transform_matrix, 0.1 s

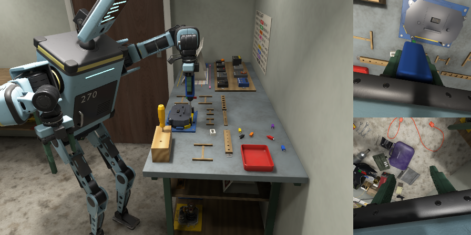R 351 -376 144, 1 0 -100, 17 99 0, 70. L 502 229 217, 1 0 -100, -45 90 -1, 42. Base. Camera 1135 -778 650, -52 73 -44, 83 56 -4
right matrix: -0.986 0.169 0.006 0.351 0.169 0.986 0.003 -0.376 -0.006 0.004 -1.000 0.144; gripper: 0.070
left matrix: -0.895 -0.445 0.007 0.502 -0.445 0.895 -0.002 0.229 -0.005 -0.005 -1.000 0.217; gripper: 0.042
base: 0.000 0.000 0.000

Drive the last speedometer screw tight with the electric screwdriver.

right matrix: -0.986 0.169 0.006 0.352 0.169 0.986 0.003 -0.376 -0.005 0.004 -1.000 0.144
left matrix: -0.896 -0.445 0.005 0.502 -0.445 0.896 -0.007 0.229 -0.001 -0.008 -1.000 0.209; gripper: 0.032
